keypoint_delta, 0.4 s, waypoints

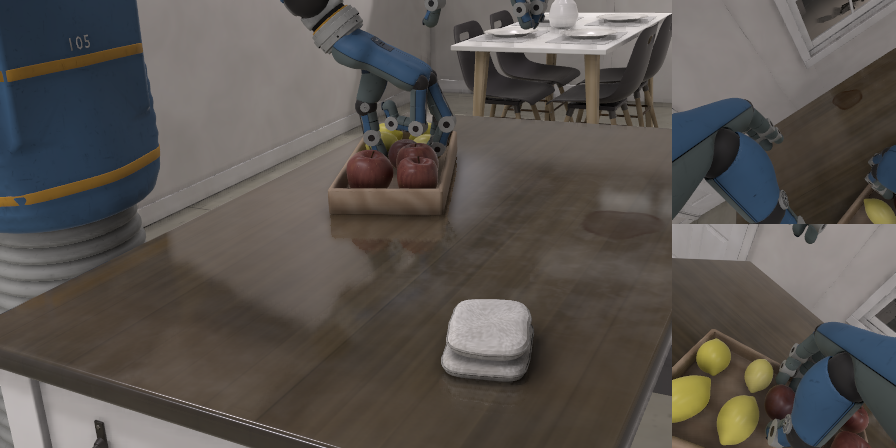R 98 376 1407, 3 100 -1, 96 -3 -28, 60, tips 27 32 198, 42 118 200, 11 117 199, -18 65 105. L 246 168 1519, 0 100 0, -86 0 50, 154, tips 27 17 196, 37 -167 198, 7 -168 200, -22 -169 194. Camera 429, -2 34 94, 100 6 0

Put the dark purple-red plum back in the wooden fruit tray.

R499467501502500499502499501t500500500i500500500m500500500r500500502 L500500501501500499501500499
